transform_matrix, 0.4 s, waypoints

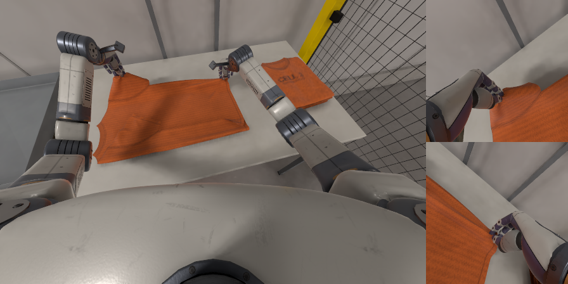R 749 -56 882, 12 3 -99, 96 25 12, 0, tips 17 48 121, 28 55 125, 4 53 124, -12 50 122, -28 52 109. L 679 412 963, 12 3 -99, -96 -24 -12, 0, tips 14 -42 125, 22 -51 126, 2 -50 125, -13 -47 122, -27 -49 109. Base. Head 0 63. Camera 115 0 1393, 45 0 -89, 0 -100 0
right matrix: -0.249 0.961 0.122 0.749 0.968 0.248 0.027 -0.056 -0.004 0.125 -0.992 0.882; gripper: 0.000; thumb: 0.017 0.048 0.121; index: 0.028 0.055 0.125; middle: 0.004 0.053 0.124; ring: -0.012 0.050 0.122; little: -0.028 0.052 0.109
left matrix: 0.245 -0.962 0.119 0.679 -0.970 -0.243 0.030 0.412 0.000 -0.123 -0.992 0.963; gripper: 0.000; thumb: 0.014 -0.042 0.125; index: 0.022 -0.051 0.126; middle: 0.002 -0.050 0.125; ring: -0.013 -0.047 0.122; little: -0.027 -0.049 0.109
base: 0.000 0.000 0.000
head: 0.001 1.101

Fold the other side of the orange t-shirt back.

right matrix: -0.249 0.960 0.127 0.728 0.969 0.247 0.031 -0.061 -0.002 0.130 -0.991 0.893; thumb: 0.020 0.071 0.108; index: 0.020 0.038 0.117; middle: 0.004 0.046 0.120; ring: -0.012 0.051 0.122; little: -0.028 0.053 0.109
left matrix: 0.240 -0.964 0.111 0.622 -0.971 -0.239 0.025 0.398 0.003 -0.114 -0.993 0.983; thumb: 0.020 -0.078 0.105; index: 0.019 -0.030 0.116; middle: 0.005 -0.040 0.120; little: -0.027 -0.050 0.109
base: 0.000 0.000 -0.001
head: 0.000 1.098
